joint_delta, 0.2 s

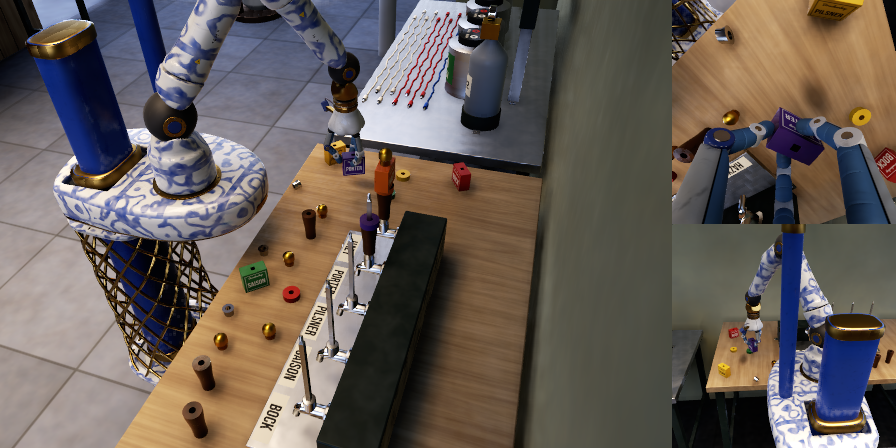R joints -41 29 -1 117 2 32 14, 370 267 127, 1 2 -100, 91 43 1, 29, tips 0 -21 146, 21 12 146, -20 11 146. Torso joints 572. Base. Camera 763 -865 941, -27 70 -66, 94 33 -4

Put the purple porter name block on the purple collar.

R558443515505485555403485t500506498i489495495m512495495 B500500500
